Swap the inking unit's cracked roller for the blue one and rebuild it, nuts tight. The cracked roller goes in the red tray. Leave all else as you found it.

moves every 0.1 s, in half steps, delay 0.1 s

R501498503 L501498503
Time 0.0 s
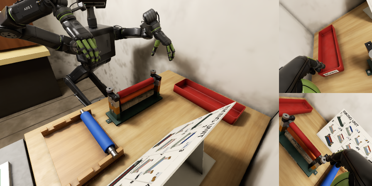C537 R446559390499600501585501447096t515488623i521606624m504606625r487607622l472604602e354536414 L535577443500600499415501552096t515512623i521394624m504394625r487393622l472396602e516563525

R499492502 L501492503
R498480503e500484500 L498480503e498482499
R499468504e498472499 L498470503e500472500
R499468504e498472499 L499470504e500472500
Re499488497 L501486503e500486500
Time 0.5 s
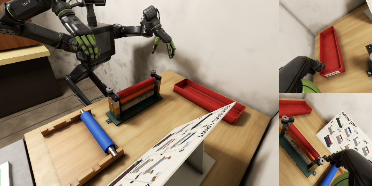C537 R446555390499600501585501447096t515488623i521606624m504606625r487607622l472604602e354533414 L535572443500600499415501552096t515512623i521394624m504394625r487393622l472396602e516560525

hold
hold
hold
hold
L499496504
B502496498
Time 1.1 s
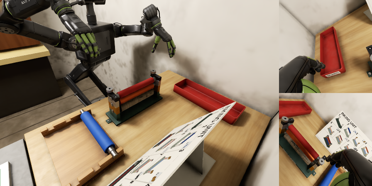C537 R446554390499600501585501447096t515488623i521606624m504606625r487607622l472604602e354531414 L535572443500600500415501552096t515512623i521394624m504394625r487393622l472396602e516558525

B506488494
B511478489
B515469484
R498502492 B518461480
B521454476
